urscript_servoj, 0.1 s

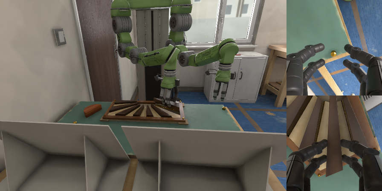R joints -40 13 58 34 131 133 20, 479 130 81, 0 0 -100, -87 50 0, 21, tips 19 -18 146, 18 18 146, -18 22 147, -18 -22 147. L joints 32 -21 77 59 116 153 59, 415 406 94, 1 0 -100, -91 42 -1, 38, tips 18 27 147, 18 -27 147, -18 -27 146, -18 27 147. Torso joints 705. Base. Camera 1261 111 472, -90 -14 -41, -13 99 -4
servoj([-0.6901, 0.2301, 1.0207, 0.5855, 2.2841, 2.3179, 0.3566]) # right
rq_move(213) # right
set_thumb([0.019, -0.018, 0.146]) # right
set_index([0.018, 0.018, 0.146]) # right
set_middle([-0.018, 0.022, 0.147]) # right
set_ring([-0.018, -0.022, 0.147]) # right
servoj([0.5599, -0.3664, 1.3422, 1.0345, 2.0195, 2.6747, 1.0219]) # left
rq_move(177) # left
set_thumb([0.018, 0.027, 0.147]) # left
set_index([0.018, -0.027, 0.147]) # left
set_middle([-0.018, -0.027, 0.146]) # left
set_ring([-0.018, 0.027, 0.147]) # left
set_torso([0.705])
set_base([0.000, 0.000, 0.0000])

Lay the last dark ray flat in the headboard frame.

servoj([-0.6869, 0.2168, 1.0117, 0.6179, 2.2973, 2.3116, 0.3513]) # right
rq_move(243) # right
set_thumb([0.019, -0.006, 0.141]) # right
set_index([0.018, 0.002, 0.140]) # right
set_middle([-0.018, 0.000, 0.139]) # right
set_ring([-0.018, -0.001, 0.139]) # right
servoj([0.5600, -0.3727, 1.3789, 1.0120, 2.0006, 2.6966, 1.0029]) # left
rq_move(178) # left
set_thumb([0.018, 0.027, 0.146]) # left
set_middle([-0.018, -0.028, 0.147]) # left
set_torso([0.697])
